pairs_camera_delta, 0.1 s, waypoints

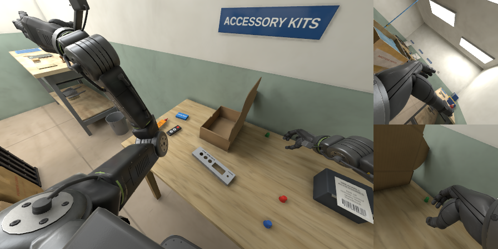R 434 78 536, -18 49 85, 33 -79 52, 30, tips 13 18 104, 20 60 105, 5 60 105, -9 34 55, -18 33 50. L -336 -258 312, -36 -72 59, 91 -13 40, 81, tips 13 10 103, 18 -89 104, 3 -89 105, -11 -90 102, -24 -88 86. Base. Head 24 42. Camera 1313, 0 -75 -67

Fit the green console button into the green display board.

R: position x=+11 y=-23 z=+62 rotation rx=+0.9 ry=+6.4 rz=-5.6 grip=+1 thumb thumb_x=+0 thumb_y=+0 thumb_z=+0 index index_x=+0 index_y=+1 index_z=+0 middle middle_x=+0 middle_y=+0 middle_z=+0 ring ring_x=+1 ring_y=+0 ring_z=+0 little little_x=+0 little_y=+0 little_z=+0 | L: position x=+0 y=+0 z=+0 rotation rx=+0.1 ry=+0.0 rz=+0.0 | base forward=+0 left=+0 turn_left=+0.0
